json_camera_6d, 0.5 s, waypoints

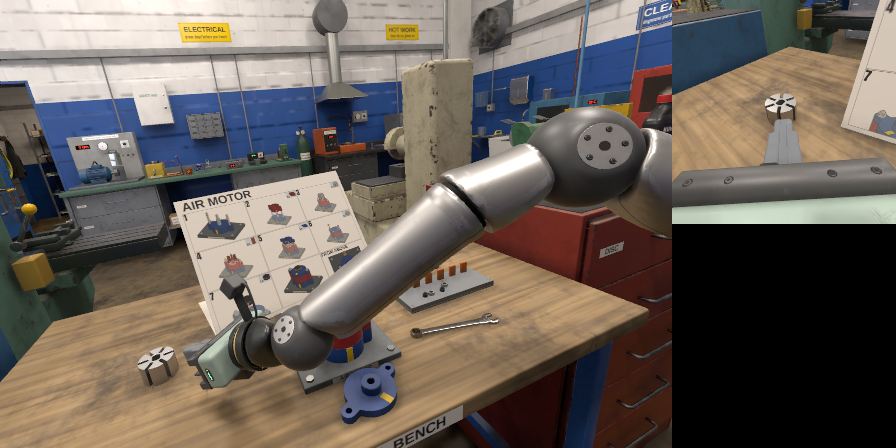R -225 203 487, -83 29 48, 39 -31 86, 0. Base. Camera 377, -11 -95 -29
{"arm": {"position": [-0.225, 0.203, 0.487], "rotation": [-0.399, -0.905, -0.148, 0.395, -0.315, 0.863], "gripper": 0.000}, "base": [0.000, 0.000, 0.000]}

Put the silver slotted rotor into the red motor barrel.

{"arm": {"position": [-0.282, 0.201, 0.507], "rotation": [-0.399, -0.905, -0.147, 0.395, -0.315, 0.863], "gripper": 0.076}, "base": [0.000, 0.000, 0.000]}
